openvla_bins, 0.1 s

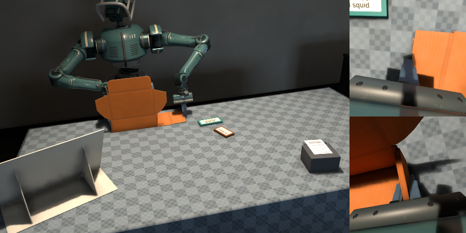R -346 45 1849, 13 99 -4, -98 13 -12, 10. L 60 -13 1934, 13 97 21, -99 14 1, 0. Base. Camera 853, -6 -90 -44

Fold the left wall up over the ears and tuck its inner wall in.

128 128 128 128 128 128 20 128 128 128 117 126 127 1 128 128 128
